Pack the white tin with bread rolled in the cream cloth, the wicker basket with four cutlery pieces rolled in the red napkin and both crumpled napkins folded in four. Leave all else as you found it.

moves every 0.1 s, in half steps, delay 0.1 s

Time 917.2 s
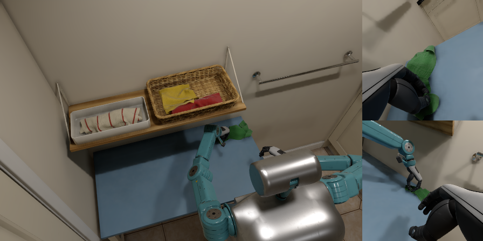C552 R600827433459591511457470585040t515520624i522574625m504574626e701777394 L550845478500600501432501426000t516457621i521443623m504441623e511792393

L499510498t500497499i500504499m500501500
Lt500495498i499505499m500501500
Lt500495499
Lt501489496i499508497m500503499
L497510497t501487495i500509497m501504499
Lt503481491i499514494m501507498
Lt503480490i499515494
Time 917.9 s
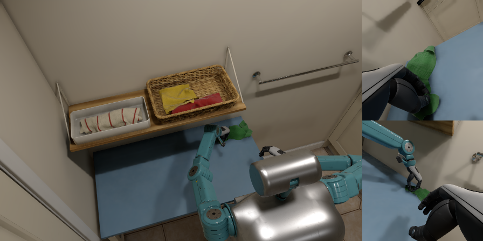C552 R600827433459591511457470585040t515520624i522574625m504574626e701777394 L550845478500600501432501426000t516456622i521443624m505445623e511792393

Lt504474486i499520491m500507497
Lt504472485i500521490m500507497
Lt504472484i499522490
Lt505472484m500507497
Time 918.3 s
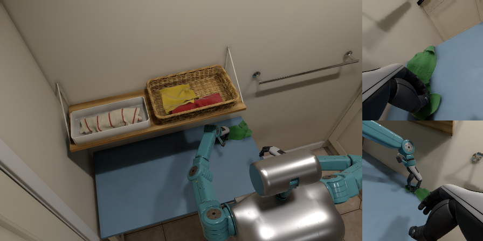C552 R600827433459591511457470585040t515520624i522574625m504574626e701777394 L550845478500600501432501426000t515456622i520443624m504446623e511792393

Lt505471484m500508497
Li498523489
Li498523489
Lt504470483m501508496
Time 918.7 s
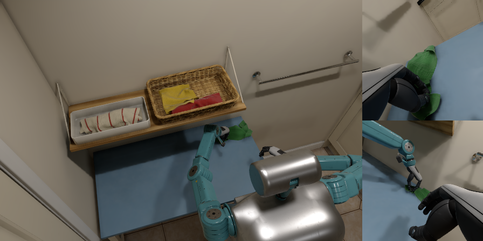C552 R600827433459591511457470585040t515520624i522574625m504574626e701777394 L550845478500600501432501426000t516456622i521444625m503448623e511792393

L499510496i497524489
L499510498
Li498524488
Lt504469482
Lm501508496
Li498524488
hold
